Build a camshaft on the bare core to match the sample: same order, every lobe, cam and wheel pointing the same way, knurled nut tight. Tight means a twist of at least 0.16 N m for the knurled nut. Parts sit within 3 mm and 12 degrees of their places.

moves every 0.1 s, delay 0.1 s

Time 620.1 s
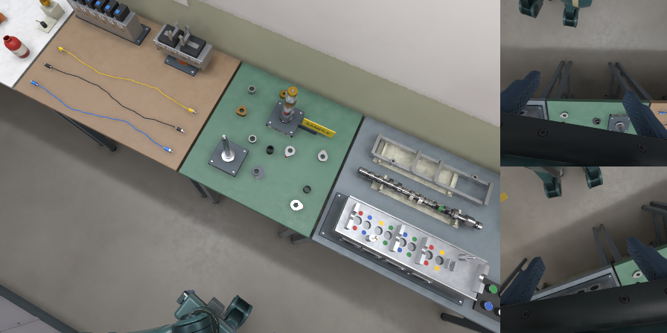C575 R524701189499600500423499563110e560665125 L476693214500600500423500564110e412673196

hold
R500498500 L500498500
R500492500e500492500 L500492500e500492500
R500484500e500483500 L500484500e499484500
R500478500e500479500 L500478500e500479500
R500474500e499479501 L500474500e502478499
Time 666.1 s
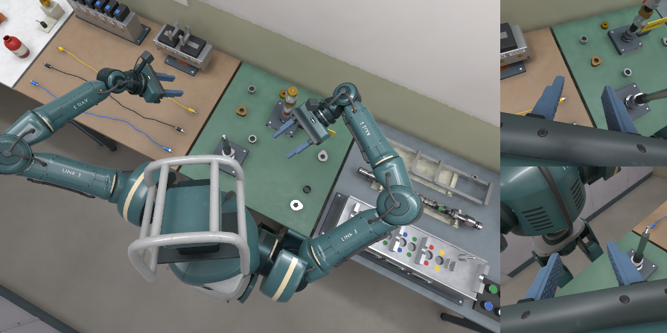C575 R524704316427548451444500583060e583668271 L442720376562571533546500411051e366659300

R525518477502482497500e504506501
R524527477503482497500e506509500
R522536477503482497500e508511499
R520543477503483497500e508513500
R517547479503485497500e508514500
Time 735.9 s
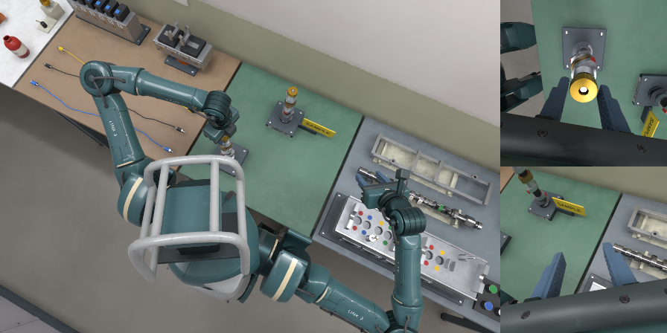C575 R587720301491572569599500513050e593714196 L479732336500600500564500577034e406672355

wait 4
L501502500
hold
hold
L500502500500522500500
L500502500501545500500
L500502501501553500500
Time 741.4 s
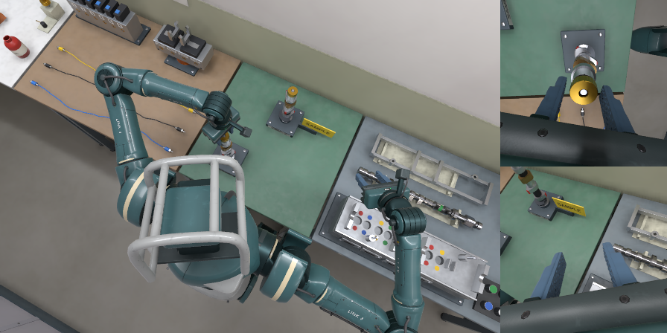C575 R587720301491572569599500513050e593714196 L479733336500600500445500417045e408684361

L500500500500449500500
L500499500500450500500
L500499500500450500500
L500500500500450500500e498488494
L500500500500449500500
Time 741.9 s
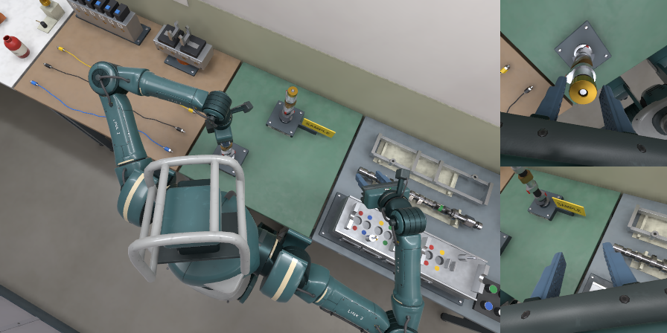C575 R587720301491572569599500513050e593714197 L479733337500600500536500407045e407678358

L500500500500450499500
L500500500499450500500
L500500500499449500500e499488494
L500499500500449500500
L500499499500450500500
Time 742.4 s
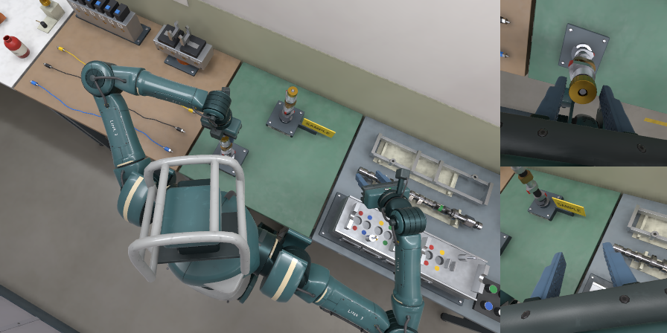C575 R587720301491572569599500513050e593714197 L479733337500600500595500468045e406673355

L500500500500450500500e499487492
L500500500499450500500
L500499500499450500500
L500500500500450500500
L501500500500453500500e501486491
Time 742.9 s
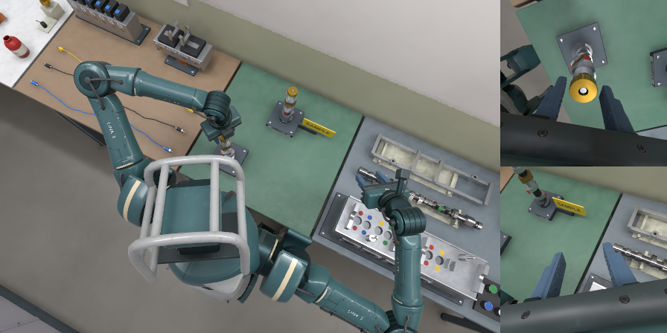C575 R587720301491572569599500513050e593714196 L479733337500600500575500566045e405666350

L500500500500471500500
L500499500500490500500
hold
L500500500500500500478
hold
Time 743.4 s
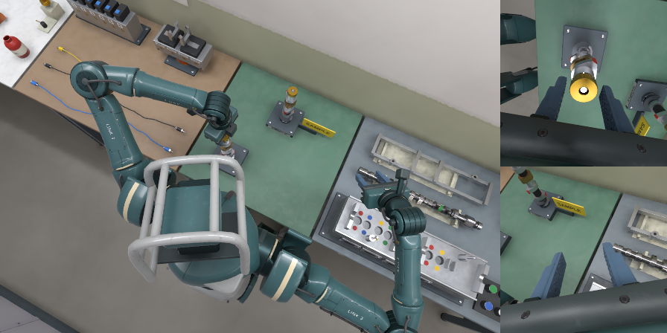C575 R587720301491572569599500513050e593714196 L479732337500600500555500583040e406663349

hold
hold
hold
hold
L500500500500521500500
L500500500500543500500
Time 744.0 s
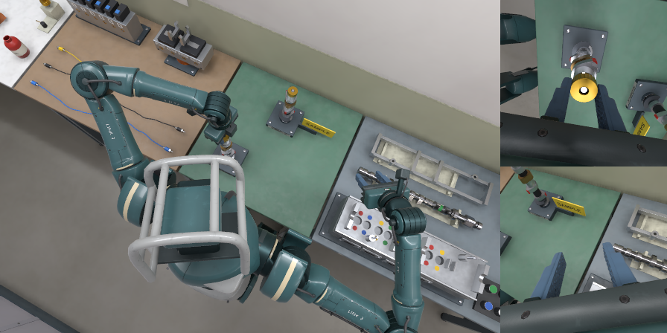C575 R587720301491572569599500513050e593714196 L479732337500600500565500576032e405664350

L500500501500550500500
L500501501500550500500e500511507
L500501501501550500500
L500501501501551500500
L501501501501551500500
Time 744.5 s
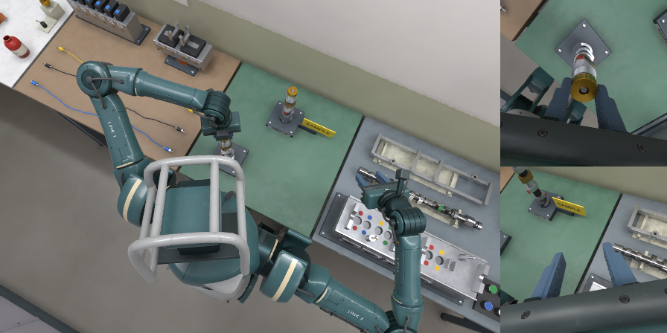C575 R587720301491572569599500513050e593714196 L479732336500600500600500490032e405671354

L501501501501550500500
L501501501501550500500e501510506
L501501501501551499500
L502501501501551499500
L502501501501550500500e502509505
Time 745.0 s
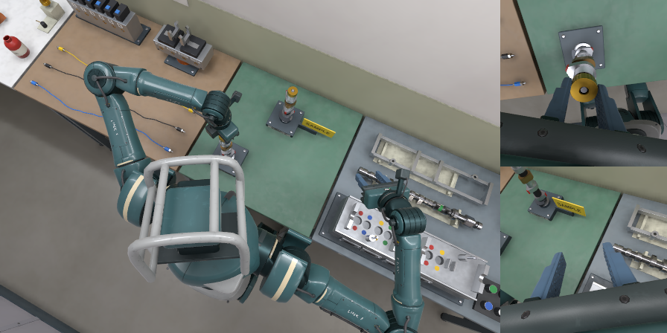C575 R587720301491572569599500513050e593714196 L479732336500600500549500413032e406678358

L502501501501550499500
L502501500501551499500
L502501500501551499500e503508504
L502501500501551499500
L502501500501551499500
